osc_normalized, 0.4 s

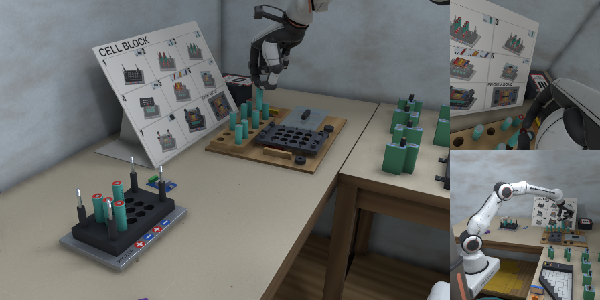R 697 -440 127, 8 9 -99, 80 -60 1, 2, tips 24 50 155, 26 82 157, 9 64 90, -14 59 80, -31 59 72. Base. Camera 173 497 469, 51 -74 -44, -83 -56 0

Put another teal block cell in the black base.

[-0.020, 0.519, 0.189, -0.009, 0.005, 0.011, 1.00, 0.000, 0.000, 0.000, 0.000, 0.000, 0.000, 0.000, 0.004, -0.006, 0.003, 0.009, -0.005, 0.000, 0.000, 0.000, 0.000, 0.000, 0.000]
